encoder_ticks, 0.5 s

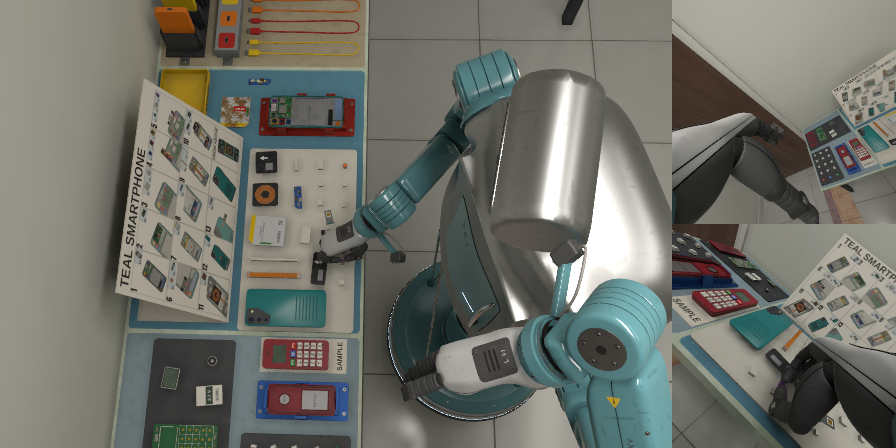R joints -9 19 -31 131 -13 -78 47, 330 -134 845, 1 12 -99, 99 -13 0, 1, tips 18 34 106, 18 57 108, 7 43 68. L joints 166 42 -82 97 121 -115 64, 256 198 1483, 0 0 -100, -100 0 0, 96, tips 15 12 123, 21 -106 124, 4 -106 125. Torso joints 364. Base. Camera 387 268 2296, -4 -32 -95, -97 24 -4
1944,2261,1690,3534,1897,1161,2580,1,18,34,106,18,57,108,7,43,68,3933,2529,1111,3151,3427,736,2773,96,15,12,123,21,-106,124,4,-106,125,364,0,0,2048

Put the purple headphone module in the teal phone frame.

1948,2259,1691,3544,1900,1148,2575,0,18,38,104,19,54,106,7,44,64,3933,2529,1111,3151,3427,736,2773,96,15,12,123,21,-106,124,4,-106,125,364,0,0,2048
